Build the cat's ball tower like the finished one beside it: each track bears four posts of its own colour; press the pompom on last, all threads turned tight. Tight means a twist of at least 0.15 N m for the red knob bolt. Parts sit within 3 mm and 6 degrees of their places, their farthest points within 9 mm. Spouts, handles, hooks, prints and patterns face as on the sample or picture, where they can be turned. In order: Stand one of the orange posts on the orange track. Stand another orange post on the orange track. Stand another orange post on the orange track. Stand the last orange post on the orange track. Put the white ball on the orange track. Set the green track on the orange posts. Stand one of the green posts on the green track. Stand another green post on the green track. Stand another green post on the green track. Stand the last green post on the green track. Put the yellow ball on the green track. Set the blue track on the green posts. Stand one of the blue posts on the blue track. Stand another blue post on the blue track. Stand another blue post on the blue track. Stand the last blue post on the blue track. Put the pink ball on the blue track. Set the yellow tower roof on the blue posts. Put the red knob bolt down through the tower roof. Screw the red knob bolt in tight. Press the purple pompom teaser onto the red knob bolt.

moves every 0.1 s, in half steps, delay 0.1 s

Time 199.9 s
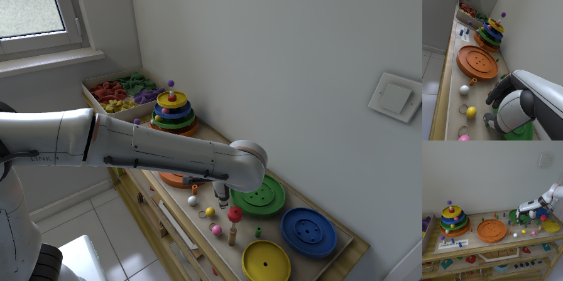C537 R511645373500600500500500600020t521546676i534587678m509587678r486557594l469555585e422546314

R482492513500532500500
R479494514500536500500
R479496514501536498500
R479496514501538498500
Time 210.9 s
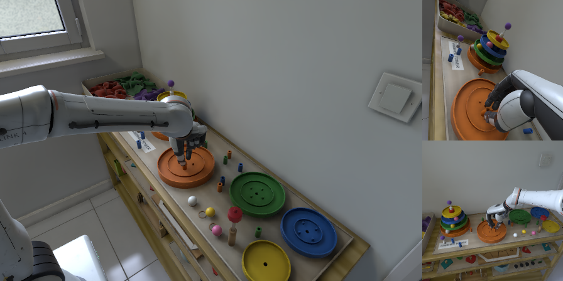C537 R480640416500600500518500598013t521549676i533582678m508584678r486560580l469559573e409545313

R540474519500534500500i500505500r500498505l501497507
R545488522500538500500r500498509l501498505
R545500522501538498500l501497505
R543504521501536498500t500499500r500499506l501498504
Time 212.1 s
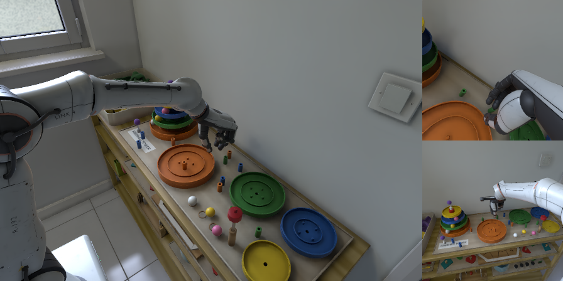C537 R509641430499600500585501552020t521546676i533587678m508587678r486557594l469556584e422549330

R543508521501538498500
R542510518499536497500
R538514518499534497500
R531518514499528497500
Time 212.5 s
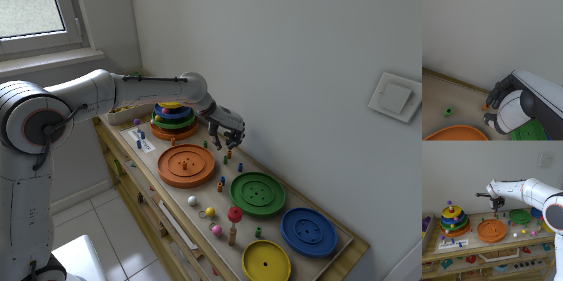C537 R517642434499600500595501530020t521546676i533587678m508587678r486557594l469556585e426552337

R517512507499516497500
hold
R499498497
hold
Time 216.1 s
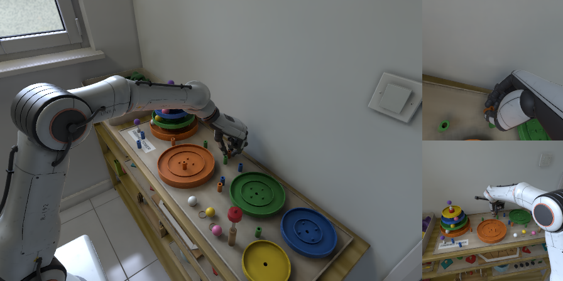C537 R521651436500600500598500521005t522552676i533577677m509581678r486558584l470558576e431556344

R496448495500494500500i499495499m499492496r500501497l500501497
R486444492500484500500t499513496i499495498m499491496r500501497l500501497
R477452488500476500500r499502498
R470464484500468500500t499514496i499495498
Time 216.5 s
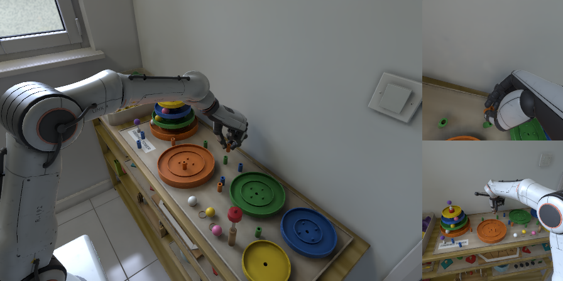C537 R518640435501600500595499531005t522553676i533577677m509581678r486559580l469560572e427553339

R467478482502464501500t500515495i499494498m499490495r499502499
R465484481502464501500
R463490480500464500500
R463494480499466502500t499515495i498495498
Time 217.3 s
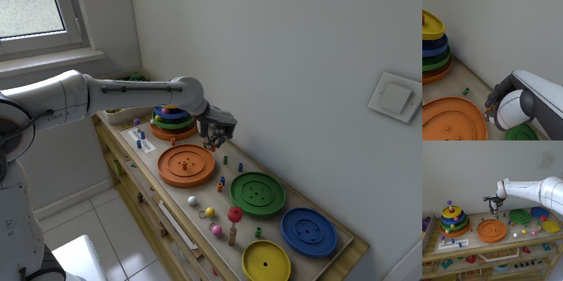C537 R503636428501600500566499575004t522553676i533577677m508581678r485561579l469560572e418547324

R461500479499466502500
R461500479499464502500
R462502482501464503500
R463502480501464503500
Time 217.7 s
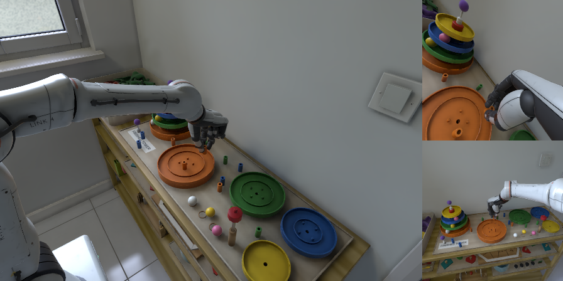C537 R494637424502600500544499590004t522553676i533577677m508581678r485561579l469560572e415546319

R463506480499464502500
R462510482499464502500
R469520486500468504500
R481530490500478504500
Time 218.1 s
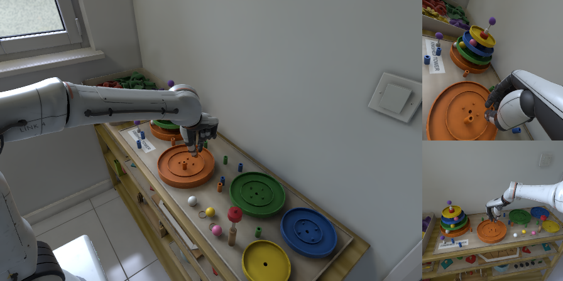C537 R487639421501600500519499598004t522553676i533577677m508581678r485561579l469560572e414545318

R490528493499488502500
R496514495499494502500t498514495i499495498m500490495
hold
hold
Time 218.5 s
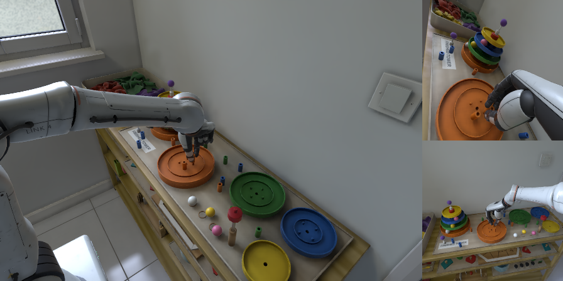C537 R486643420500600500513500599004t522553676i533576677m508581678r485561579l469560572e415546319

hold
R500504500
R501512503
R499516502
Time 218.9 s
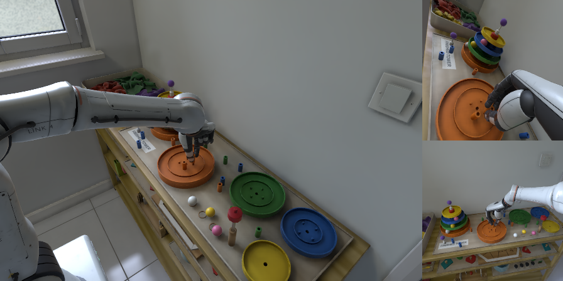C537 R486644420500600500513500599004t521553676i533576677m508581678r485561579l469560572e415546319

R498514499
R497514496t498515495i500496499
R497516496
R499518497
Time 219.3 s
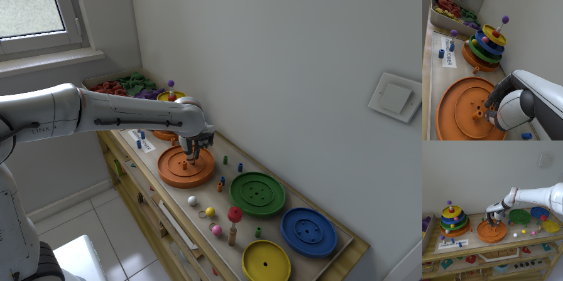C537 R486647420500600500513500599004t521553676i534576677m508580677r485561579l469560572e416546320

R499518497
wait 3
R499508497t499508497i499499499m500495498
R499504497t501500500i500499500m500499500
R501500498t500499500i500501500m500501500
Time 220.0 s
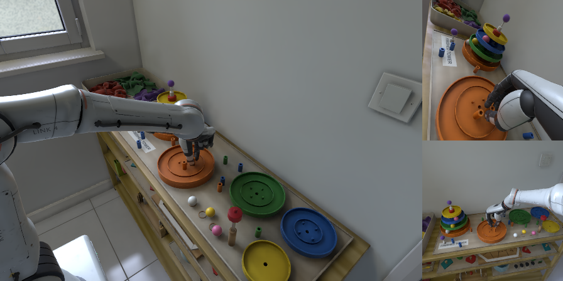C537 R486648420501600500513500599004t521553676i534576677m508580677r485561579l469560572e417546320

R501494498t500499500i500502500m500501500
R500474500t500498500i500502500m500502500
R497452501500504500500t500498500i500502500m500503500
R491450509500514500500t500495500i500507500m500505500r500500504l501498504
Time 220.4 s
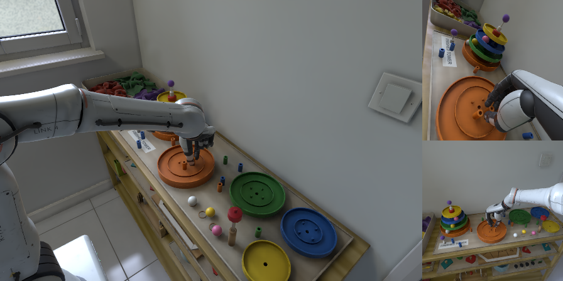C537 R486646421500600500513500599009t521550676i534578677m508582677r485561579l469560572e416546320

R485462519500526500500t500496500i500508500m500503500r500498505l500498504
R480476528500534500500t500498500m501502500r500497510l501497508
R480486528500536500500i500503501l500499505
R480494528501536498500m500501501r500500505l500501504
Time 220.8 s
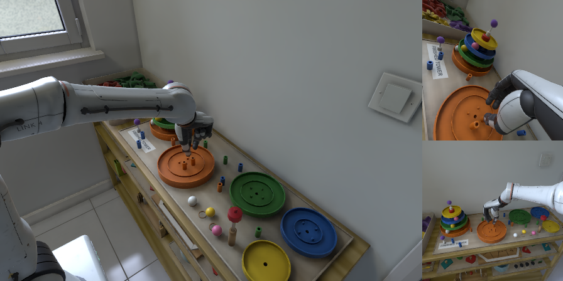C537 R483638425500600499533501594019t521546676i534586677m509587677r486558588l469556579e412545317

R479498530503536499500r500500503l501500502
R478502529502536501500r500500503l501500502
R479504527500536500500
R479504530501536498500r500500502l500499502
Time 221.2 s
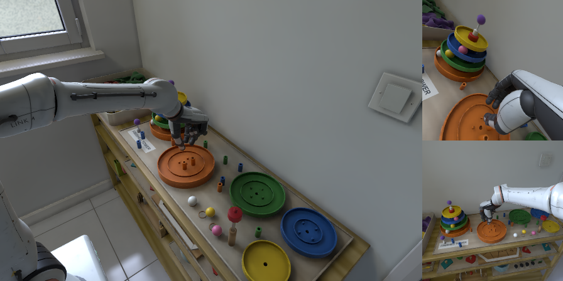C537 R479638432499600500558501582020t521546676i534587678m509588678r486558593l469557582e411545318

R479504530501536498500
R479506530500538500500l501499501
R479506530500538500500
R479506530500538500500l501500501
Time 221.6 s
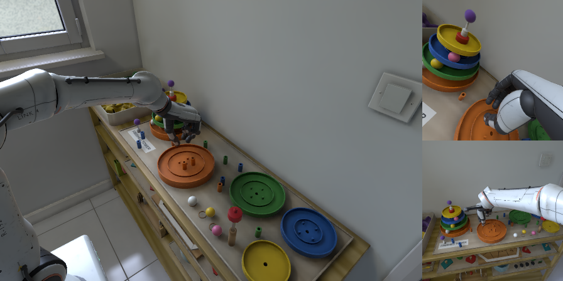C537 R474639438500600500578500562020t521546676i534587678m509587678r486557594l469556584e411546323

R480506528500538500500
R480506528500538500500
R480506528500536500500
R479506530500536500500
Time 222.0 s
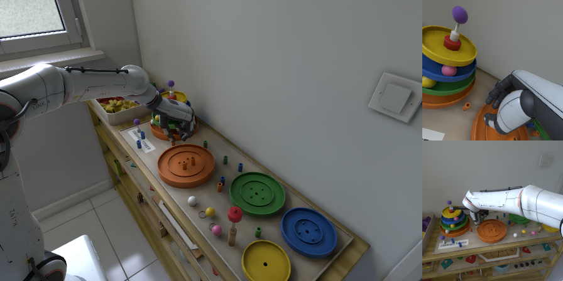C537 R471640444500600500591500541020t521546676i534587678m509587678r486557594l470556585e412547330

R479508530500536500500
R480508528499538502500
R480508528499538502500
R482512525500534500500
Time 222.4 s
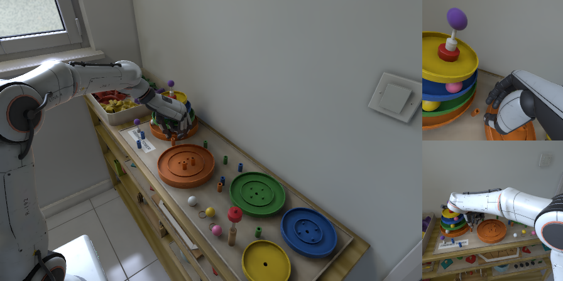C537 R466642451500600501599500514020t521546676i534587678m509587678r486557594l470556585e413551343

R481516522500528500500
R492512511499518502500
R496504503
R501498498500500500500
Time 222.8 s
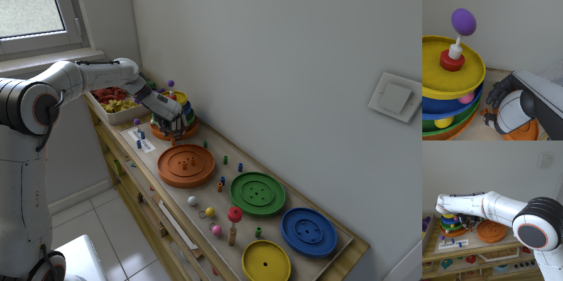C537 R463645456500600500600500492020t521546676i534587678m509587678r486557594l470556585e413557354

hold
hold
R501510498
R504526497
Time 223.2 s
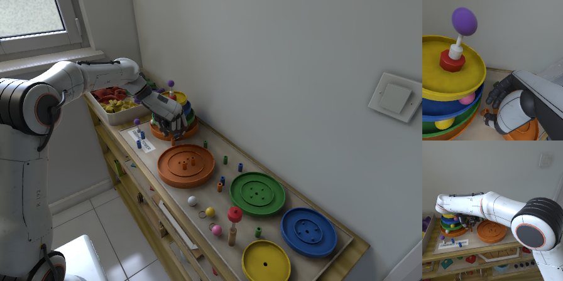C537 R463646456500600500600500493020t521546676i534587678m509587678r486557594l470556585e413557354

R504532497
R502526496
R501514498
hold
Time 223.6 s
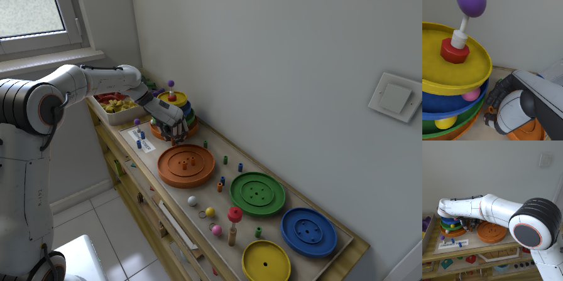C537 R464652456500600500600500492020t521546676i534587678m509587678r486557594l470556585e413558355

hold
R499498497
Rt500501500i500498500m500498500
Rt500504500i500495500m500494500
Ri500495500
Rt500504501i500494500m500494500
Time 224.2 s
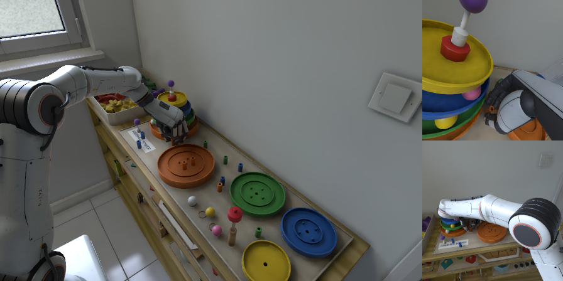C537 R464652456500600500600500493014t521548676i534584678m509583678r486557594l470556585e413558355

Rt500504501i500494500m500494500
Rt500505500i500494500m500494500
Rt500501499i500494499m500500499
Rt501508498i499497499m500497498r500500499l500500499
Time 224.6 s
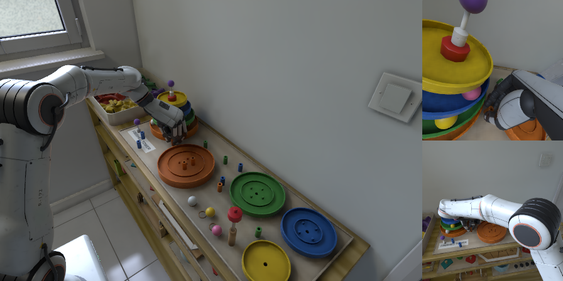C537 R464652456500600500600500493007t521550678i534578679m509579679r486557594l470556585e413558355

Rt501515496i498496498m500494497r500500496l500500496
Rt502516495i498496498m500493497l501500496
Ri498494498r500500496l501501496
Rt501513496r500500496l501501496
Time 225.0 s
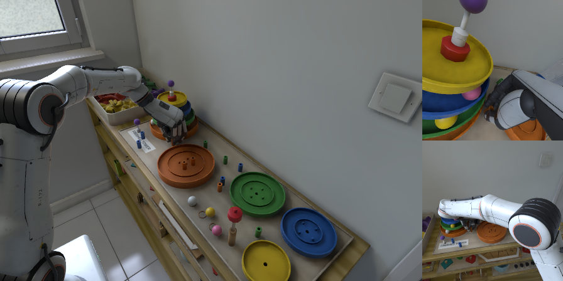C537 R464652456500600500600500493005t521553677i534578678m509579678r486557591l470556581e413558355

Rt501512496i498493497r500500496
Rr500501496l500501497
Rr500501496l500501497
R499496497
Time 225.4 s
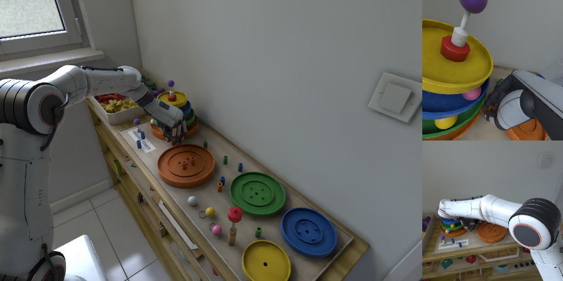C537 R464652456500600500600500493005t522552677i534578678m509579678r486557586l470557577e413558355

R499478497r500501496l500501497
R499454497
R501444489500490500500r500501497l500501498
R505450482500476500500r499502498
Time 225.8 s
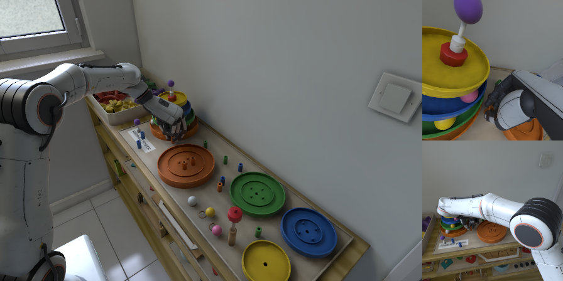C537 R464647456500600500600500492005t522552677i534578678m509579678r486559581l469559573e413557354

R507462474500468500500t501514496m499492497
R506476472500464500500t501515495i499492497m499492496r499502499
R507484470500464500500t501517495m499491496
R508488468500462500500t501518494i498491497
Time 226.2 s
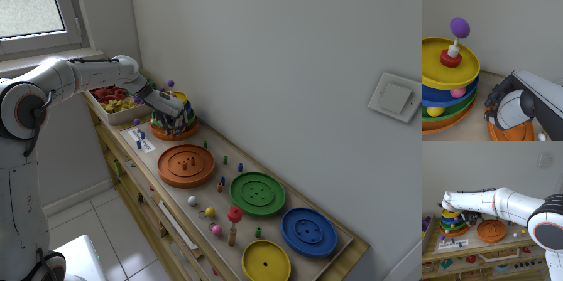C537 R465639451500600500598500518004t521553677i534578678m508578678r485561580l469559572e412550340

R507492465502462501500m500491496
R507494465503462499500
R509496466503462499500
R509498466500464500500
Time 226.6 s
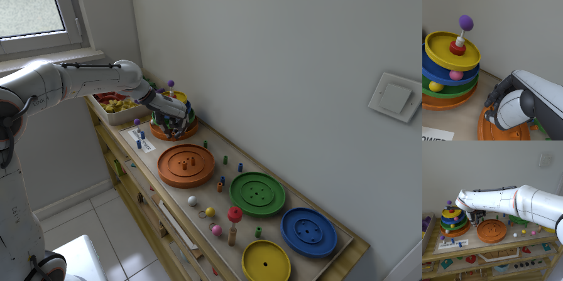C537 R467638445500600500590500543004t521553677i534578678m509578678r485561579l469559572e411547330

R509500466500464500500
R509500466502464501500
R509500466502462501500
R510500464500462500500
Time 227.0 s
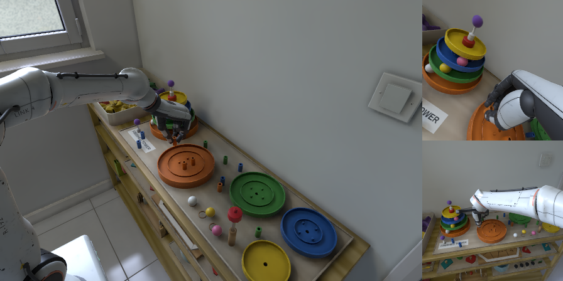C537 R468638437500600500573500569004t521553677i534578678m509578678r485561579l469559572e409545318

R509500466500462500500
R509502466500462500500
R509502466500464500500
R508502468500466500500
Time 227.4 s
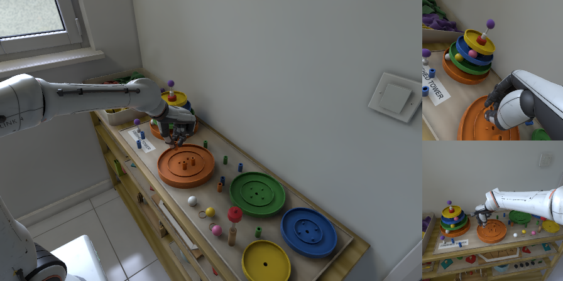C537 R470639430501600500550500587004t521553677i534578678m509578678r485561579l469559572e408545313

R508504468499464502500
R510506469499462502500
R510512473502466501500
R507518479502472501500
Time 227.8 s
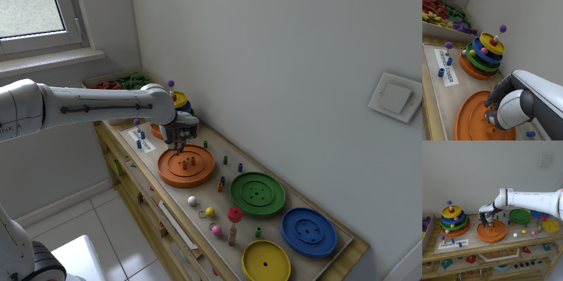C537 R472640424501600500525500597004t521553677i534578678m509578678r485561579l469559572e408545313

R503516486500480500500
hold
R499500497499500502500
Rt501514495i498493497m500492496
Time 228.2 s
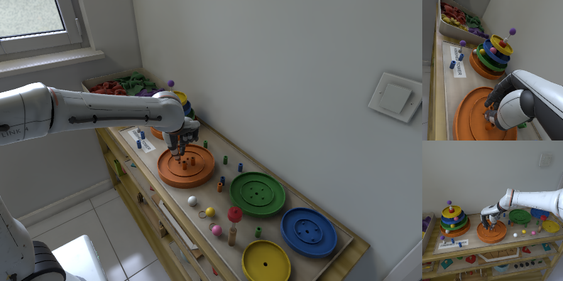C537 R473643422501600501513499599004t521553677i534578678m509578678r485561579l469559572e409545314

Rt501512497i498494498m500493497
R501504498
R501510498
R501514498t500513496
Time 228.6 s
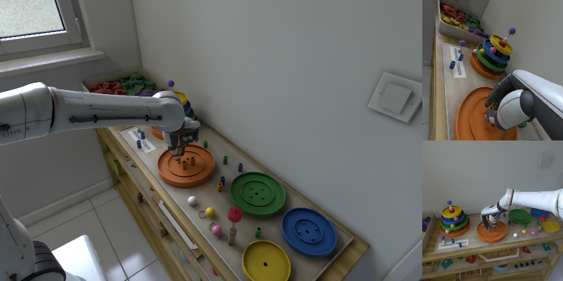C537 R473643422500600500514500599005t521552677i534578678m509578678r485561579l469559572e410545314

R501514498
R500516496
R500516496
R499516497t501514495i499493497m499492496
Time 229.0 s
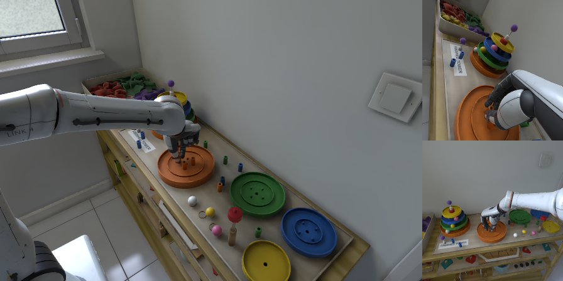C537 R473646422500600500514499599004t521552677i534578678m509578678r485561579l469559572e410545315

R499518497t501516495i499492497
R499516497t501518494i498492497m499491496
hold
hold
